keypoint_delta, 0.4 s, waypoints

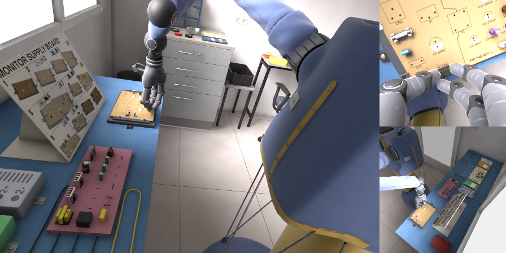R -76 474 864, 1 99 11, 39 -10 92, 3, tips 0 -15 176, 15 21 178, -15 1 174. Camera 531, 9 53 84, 99 -17 0

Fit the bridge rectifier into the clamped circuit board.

R500505499501500506497501498t500510496i500485495m500500500
